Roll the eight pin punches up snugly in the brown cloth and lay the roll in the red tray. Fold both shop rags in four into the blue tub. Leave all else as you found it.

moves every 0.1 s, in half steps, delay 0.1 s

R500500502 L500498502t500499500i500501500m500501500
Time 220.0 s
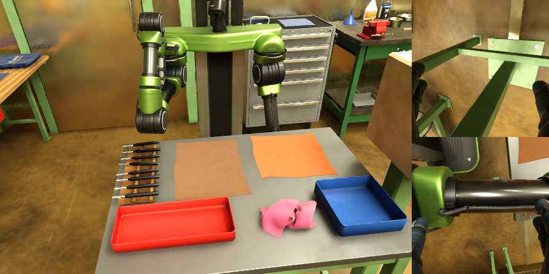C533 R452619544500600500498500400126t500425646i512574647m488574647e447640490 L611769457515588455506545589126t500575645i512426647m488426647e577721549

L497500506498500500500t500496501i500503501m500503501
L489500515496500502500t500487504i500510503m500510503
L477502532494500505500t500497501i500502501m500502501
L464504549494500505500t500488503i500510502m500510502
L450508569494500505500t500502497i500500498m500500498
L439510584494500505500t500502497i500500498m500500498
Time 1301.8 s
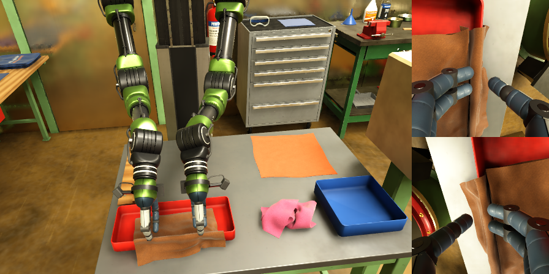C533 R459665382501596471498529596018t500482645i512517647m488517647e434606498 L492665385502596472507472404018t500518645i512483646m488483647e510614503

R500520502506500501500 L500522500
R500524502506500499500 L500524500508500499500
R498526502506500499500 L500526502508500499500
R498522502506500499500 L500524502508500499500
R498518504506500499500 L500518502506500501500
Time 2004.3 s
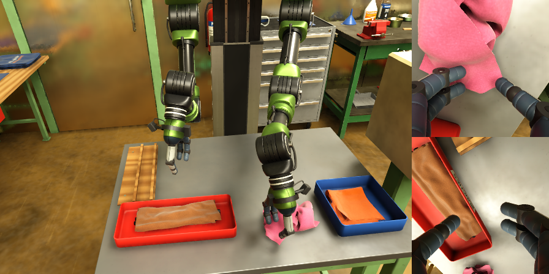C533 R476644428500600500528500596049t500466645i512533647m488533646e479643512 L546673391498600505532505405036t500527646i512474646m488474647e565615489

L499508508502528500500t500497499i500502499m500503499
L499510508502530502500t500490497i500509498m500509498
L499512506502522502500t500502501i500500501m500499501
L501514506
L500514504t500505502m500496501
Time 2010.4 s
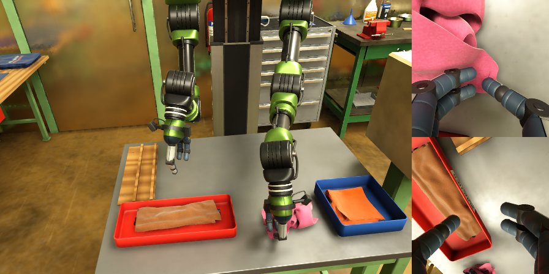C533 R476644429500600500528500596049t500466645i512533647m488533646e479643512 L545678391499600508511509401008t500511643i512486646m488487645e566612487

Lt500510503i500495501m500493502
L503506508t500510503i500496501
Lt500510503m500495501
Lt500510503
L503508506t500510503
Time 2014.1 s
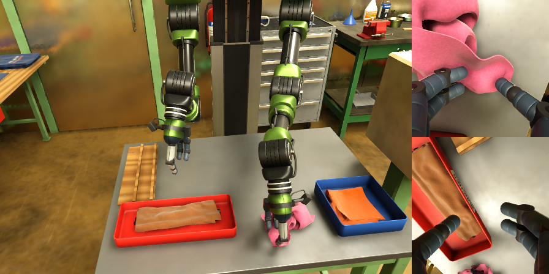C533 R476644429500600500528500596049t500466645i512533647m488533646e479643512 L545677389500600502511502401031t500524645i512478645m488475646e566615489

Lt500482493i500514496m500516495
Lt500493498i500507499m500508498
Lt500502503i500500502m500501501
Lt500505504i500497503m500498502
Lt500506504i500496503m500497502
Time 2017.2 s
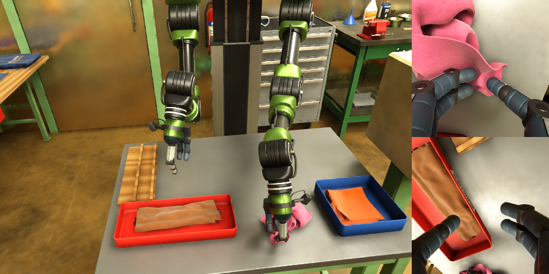C533 R476644429500600500528500596049t500466645i512533647m488533646e479643512 L545677389500600502511502401014t500516645i512487644m488484646e566616489

L503506506506500501500t500493497i500502500m500506498
Lt500486494i500508498m500511496
L502504504t500480490i500513495m500516493
L502502504502500500500t500484493i500512496
Lm500511496
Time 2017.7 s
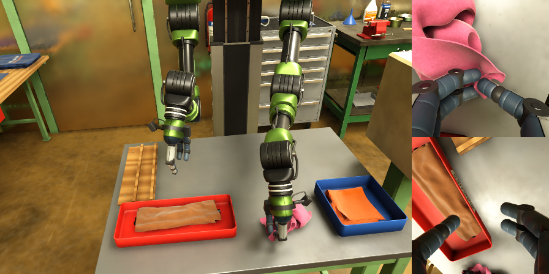C533 R476644429500600500528500596049t500466645i512533647m488533646e479643512 L545678389499600505511505401000t500505640i512493643m488492643e566613487

Li500510497
Lt500489495
L502502504t500488494i500510496m500512495
Li500511496
hold
hold
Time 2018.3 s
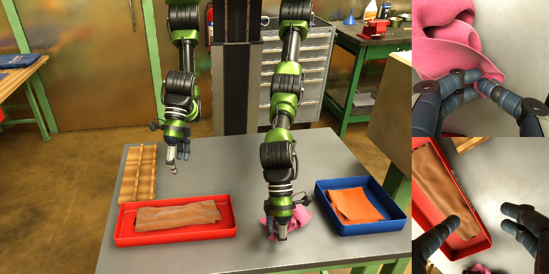C533 R476644429500600500528500596049t500466645i512533647m488533646e479643512 L545678389500600506511506401000t500505641i512493644m488493644e566612487

L503496506498500500500t500487494m500512495
L503490508496500500500
L501478510494500501500i500511495
L501466512494500501500t500486493i500512495m500513494
L501456514492500499500
L501452516492500499500
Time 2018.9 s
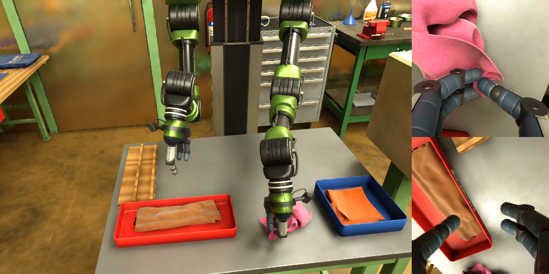C533 R476644428500600500528500596049t500466645i512533647m488533646e479643512 L545675390499600503511503401000t500505641i512493644m488493645e566617490

L502450518m500514494
L502444520494500499500
L504440526494500499500
L505434530494500499500i500513494
L507432534494500501500
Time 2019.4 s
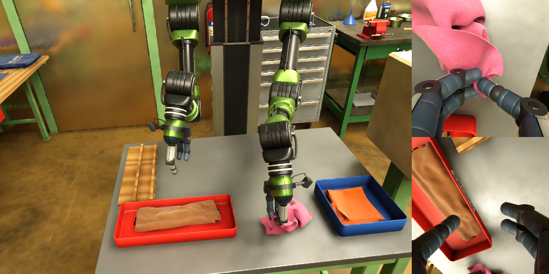C533 R476644428500600500528500596049t500466645i512533647m488533646e479643512 L545665393500600498511498401000t500505642i512493645m488493645e567623494

L507430534494500501500
L507436534t500485492
L505442530496500498500
L504454524496498498500
L504466518494498499500
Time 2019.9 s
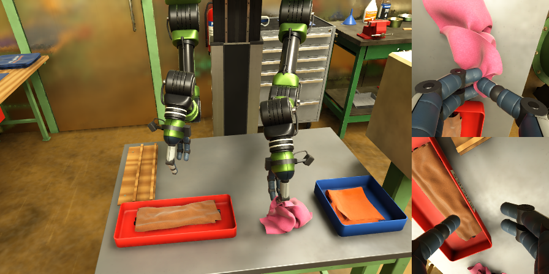C533 R476644429500600500528500596049t500466645i512533647m488533646e479643512 L546652399500600494511494401000t500505642i512494645m488493645e567628498

L503478512
hold
hold
hold
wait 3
L500498500
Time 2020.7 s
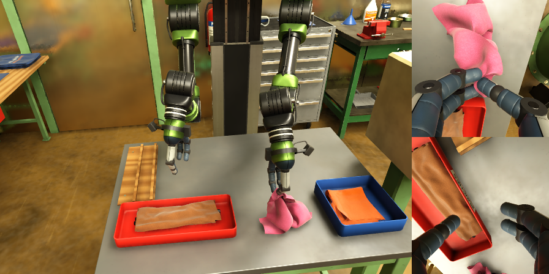C533 R476644428500600500528500596049t500466645i512533647m488533646e479643512 L546648401501600491511491401000t500505642i512493645m488493645e567629499

hold
hold
hold
hold
hold
hold
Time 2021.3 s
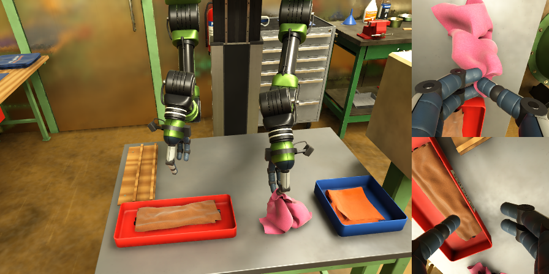C533 R476644429500600500528500596049t500466645i512533647m488533646e479643512 L546648400501600491511491401000t500505642i512493645m488493645e567629499

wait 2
R500494502 L500494502
R500484502e500484498 L500484502e500484498
R500470502e500470498 L500470502e500470498
R502456502e500454498 L500456502e502454498
R502444502e500444496 L502444504e500444498
R502432502e501438492 L502432504e500438496
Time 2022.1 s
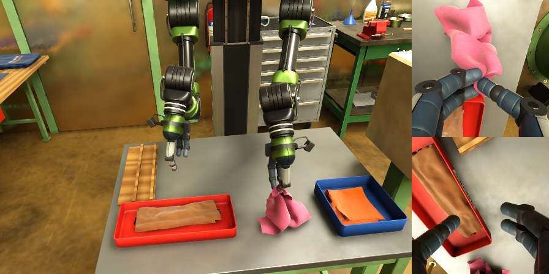C533 R476639428500600500528500596049t500466645i512533647m488533646e479639512 L546644400501600491511491401000t500505642i512493645m488493645e567626499

R500430502e499436492 L502430504e499436494
R500434502e499438494 L500434502e499438494
R500440502e500440496 L500440502e500440496
R500444502e500442498 L500444502e500442498
R502444504e500442498 L500442502e500440498
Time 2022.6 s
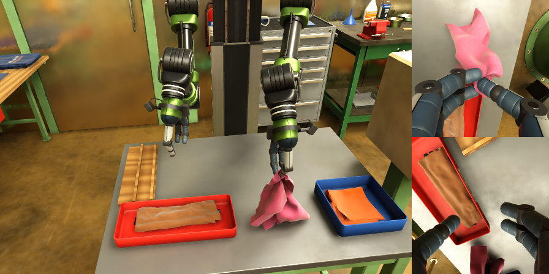C533 R476626428500600500528500596049t500466645i512533647m488533646e479627511 L546631400501600491511491401000t500505642i512493645m488493645e567614498

R502442504e500442498 L502442502e500440498
R502440504e500440498 L502440502e500440496
R500442502e500442498 L502442502e502440498
R500442502e500442498 L500442502e500440498
R500442502e500442498 L500442504e500440498
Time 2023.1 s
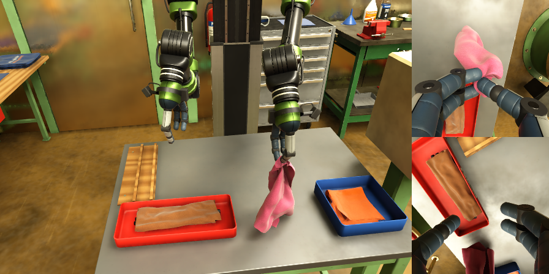C533 R476615428500600500528500596049t500466645i512533647m488533646e479616511 L546620400501600491511491401000t500505642i512493645m488493645e567603498

R500444502e500442498 L500442504e500440498
R500442502e500442498 L500442504e500440498
R500442502e500442498 L500442502e500440498
R502442504e500442498 L502442502e500440496
R502442504e500442498 L502442502e502440496
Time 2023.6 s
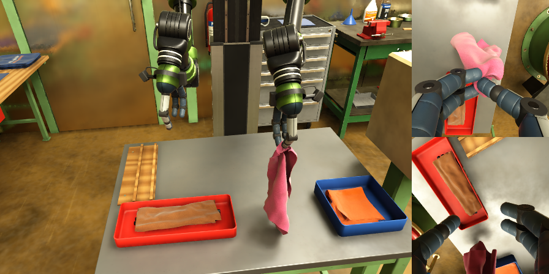C533 R476604428500600500528500596049t500466645i512533647m488533646e479605512 L546608400501600491511491401000t500505642i512493645m488493645e567592498

R502444504e500442498 L502444502e502442498
R500452502e500446502 L500452504e502444500
R500462502e500454504 L500462504e502452502
hold
hold
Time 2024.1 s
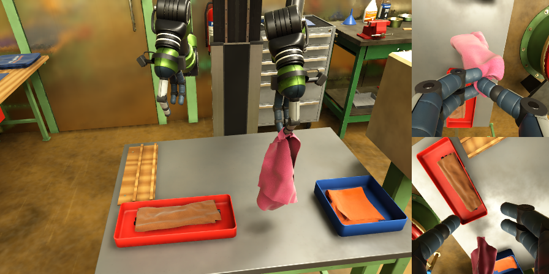C533 R476595428500600500528500596049t500466645i512533647m488533646e479594512 L546599400501600491511491401000t500505642i512493645m488493645e567581499

hold
hold
hold
hold
hold
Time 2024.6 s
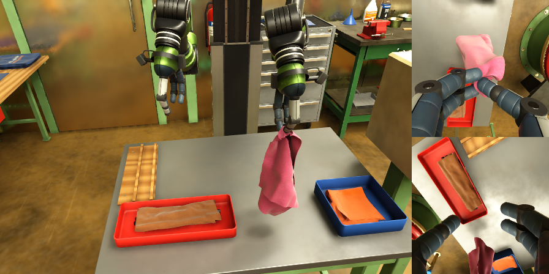C533 R476594428500600500528500596049t500466645i512533647m488533646e479593512 L546598400501600491511491401000t500505642i512493645m488493645e567579499

hold
L502496504
R500498504 L503488506498502500500
R501500506498500500500 L503478510
R501502512498498500500 L504462520496500500500
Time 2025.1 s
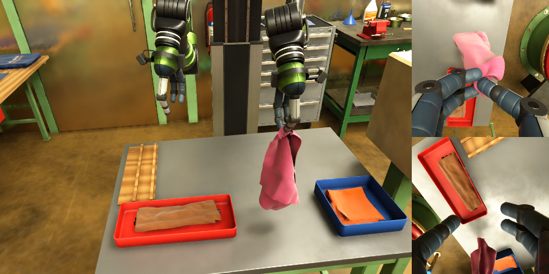C533 R476594428500600500528500596049t500466645i512533647m488533646e479593512 L546598401501600491511491401000t500505642i512493645m488493645e567580499

R501504516496498500500 L502448528496500500500
R500508520 L503438536494500501500
R500510524496498502500 L503434540
R498514528 L504440544496500498500
R499514530 L504450546496500498500
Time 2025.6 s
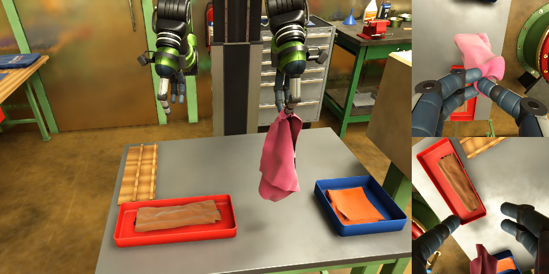C533 R476596431500600498527502596049t500466645i512533647m488533646e479595516 L547587406501599488511488401000t500504642i512493645m488493645e567581500

R499518532498498500500 L505464552
R499518532 L503474558
R499518534496498500500 L500482568498500500500
R497518534 L499486578
R497518536 L496490589
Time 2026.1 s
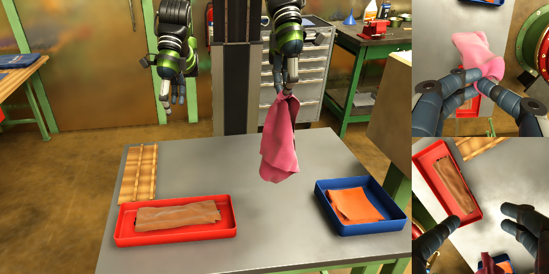C533 R476599437499600496526504597049t500466645i512533647m488533646e479599522 L547581417501599485511485402000t500504642i512493645m488493645e566584504

R497518536496498502500 L496490595
R499518534 L494490597500500500500
R499518532 L494490597
R499516530498498500500 L494492595498500500500
R498514528498498500500 L494494591
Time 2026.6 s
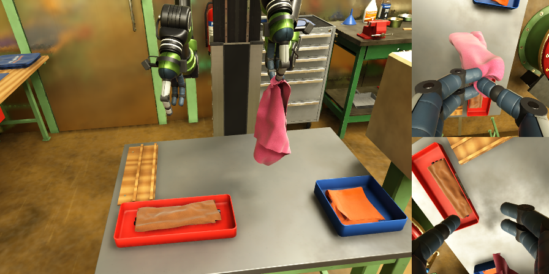C533 R475603444498600494525506597049t500466645i512533647m488533646e479603530 L546579435501599484511484402000t500504642i512493645m488493645e565592513

R500512524496498500500 L495494581
R500510520 L496494571500500498500
R499506516 L499496552
R501504512498500500500 L499498538
R501502508 L500498522500500500500
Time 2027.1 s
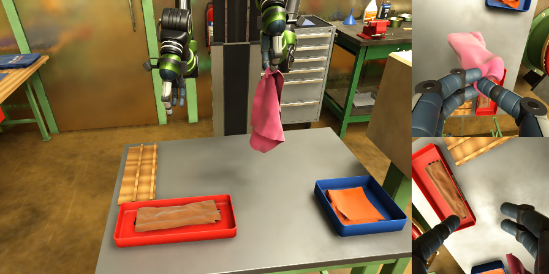C533 R475606448498600492524508597049t500466645i512533647m488533646e478606536 L545579449502599483511483402000t500504642i512493645m488493645e565597521

hold
hold
hold
hold
hold
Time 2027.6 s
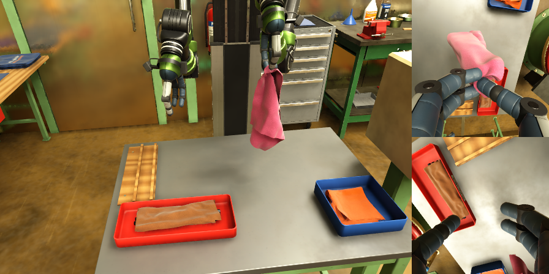C533 R475606448498600492524508597049t500466645i512533647m488533646e478606537 L545579451502599483511483402000t500504642i512493645m488493645e564597522

hold
hold
hold
hold
hold
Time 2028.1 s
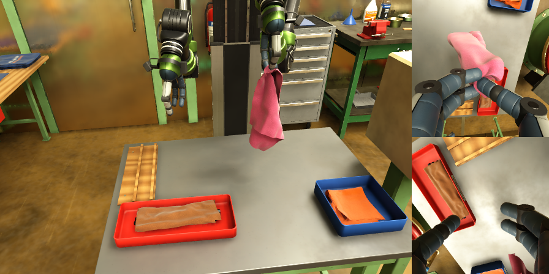C533 R475606448498600492524508597049t500466645i512533647m488533646e478606537 L545579451502599483511483402000t500504642i512493645m488493645e564597522

hold
hold
hold
hold
hold
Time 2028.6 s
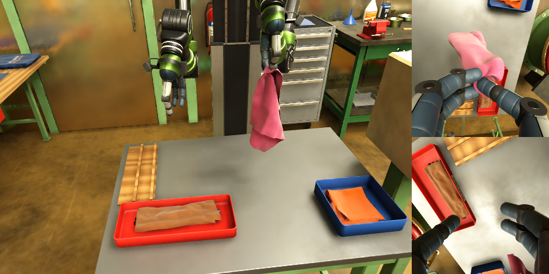C533 R475606448498600492524508597049t500466645i512533647m488533646e478606537 L545579451502599483511483402000t500504642i512493645m488493645e564597522

hold
hold
hold
Lm500514493
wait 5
R504502504497504490500 L500500504500496500500
R509508507492510481500 L500504504500490500500
R517518513491516471500 L500508504500486500500
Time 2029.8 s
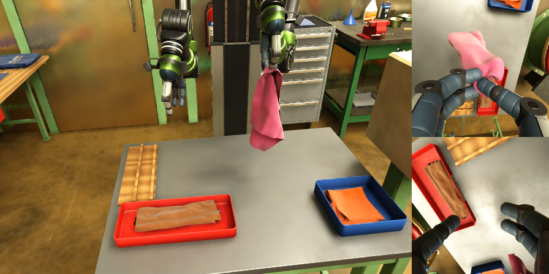C533 R475606448499600492524508597049t500466645i512533647m488533646e478606537 L545579451502599483511483402000t500504642i512493645m488493645e564597522

R528526518491518467500 L500514504498486500500
R538532523491520467500 L500518504498486500500
R544536526489520467500 L500520504500486500500
R550536526489520467500 L502522502500484500500
R554536525489518465500 L502524502500484500500
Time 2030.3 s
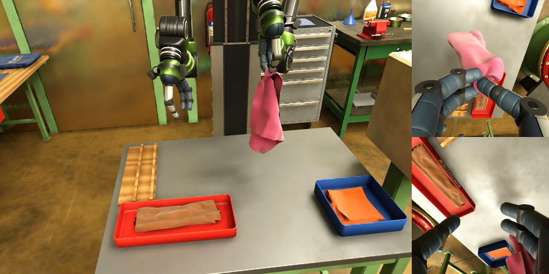C533 R480611451519597484538508592049t500466645i512533647m488533646e477609546 L545582451503598483520483404000t500504642i512493645m488493645e564598524

R556532525491518465500 L500526502500484500500
R554528523489518465500 L500524502500484500500
R556520521487518469500 L500522504500484500500
R560514521486518473500t500501500i500499500m500499500 L500518504500484500500
R566510520484516475500 L500514504500486500500
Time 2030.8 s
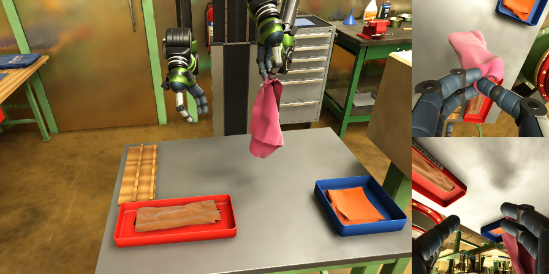C533 R491617455538589474550504586049t500466645i512533647m488533646e478612560 L545587451505599484531483406000t500504642i512493645m488493645e564600526

R572510520484516475500 L500510502498486500500
R576510517484516475500
R578508517484516475500
R578508517484516475500t500504499i500497499m500497499 L502500502500498500500
R576506517482516477500t500501500i500499500m500499500
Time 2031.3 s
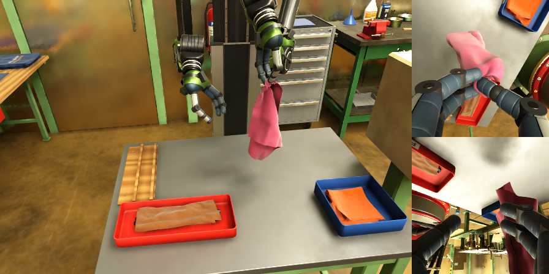C533 R506619458548578460561503579048t500467645i512532647m488532646e477612572 L544589451506598484538482409000t500504642i512493645m488493645e564600527

R568506516482516477500t500505500i500497500m500497500
R560504515482516477500t500500501i500500501m500501500
R545504510484516475500m500500501
R533504509484516477500t500498500
R519502506488510483500
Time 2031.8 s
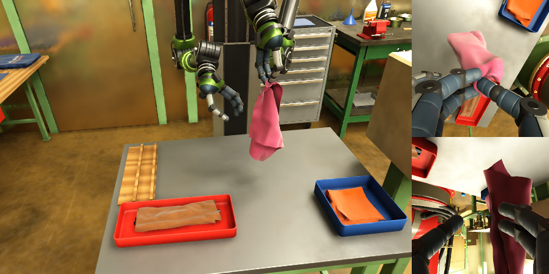C533 R519620460554564446570502571043t500470646i512530647m488530646e474612580 L545589451507598484539483409000t500504642i512493645m488493645e564600527

R510500505493506491500m500499500
hold
hold
hold
hold
hold
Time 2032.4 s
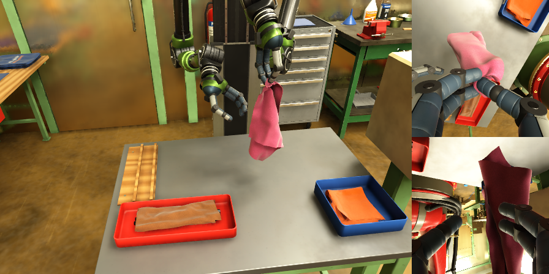C533 R521621460556557440573500568044t500469646i512531647m488530647e472611583 L545589451507598484539483409000t500504642i512493645m488493645e564600527

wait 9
R506506497t500502499i500497499m500497499
R513514491t500508498i500493498m500493498
R523524482t500502500i500498500m500498500
R530532475t500507499i500494499m500494499
R532534473t500501501i500498501m500498501
R532534473t500505499i500496499m500496499
